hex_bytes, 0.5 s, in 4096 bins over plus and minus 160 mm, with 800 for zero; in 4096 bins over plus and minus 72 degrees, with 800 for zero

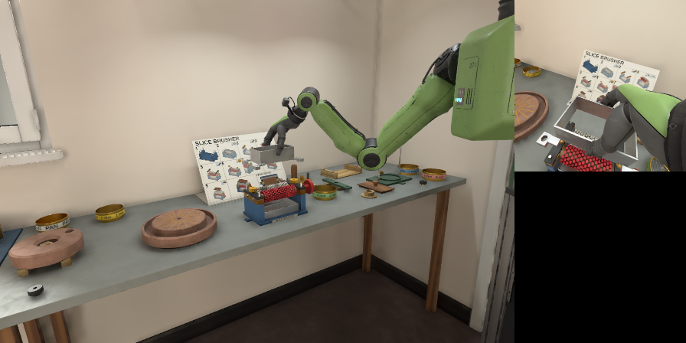R 47 190 1052, -32 93 -15, -45 -1 89, 74, tips 14 5 125, 24 94 126, 7 94 125, -10 43 56. Base. Camera 438, -1 25 97, 100 5 0

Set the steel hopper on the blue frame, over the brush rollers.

6EB7CDABD8118097F561F800800800800800800800800800800800800800800800
